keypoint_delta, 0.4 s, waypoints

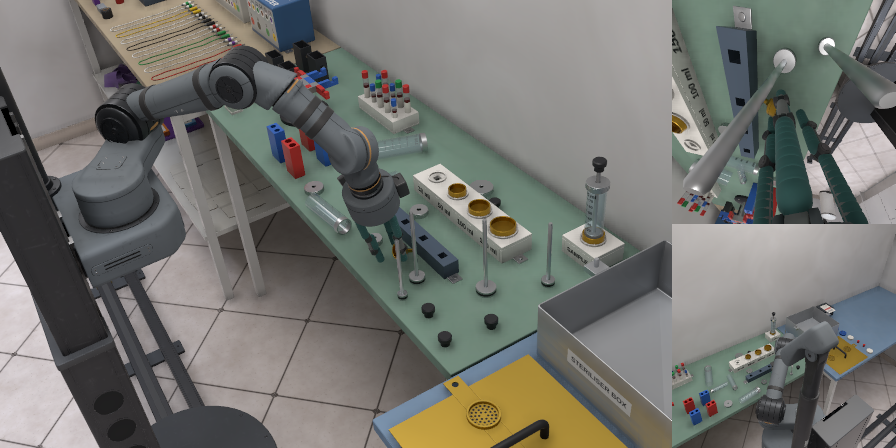R -22 1026 1237, 16 97 20, -19 23 -95, 40. Base. Camera 1069, -8 60 79, 99 13 0

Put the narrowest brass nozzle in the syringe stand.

R498463537503486519471495558
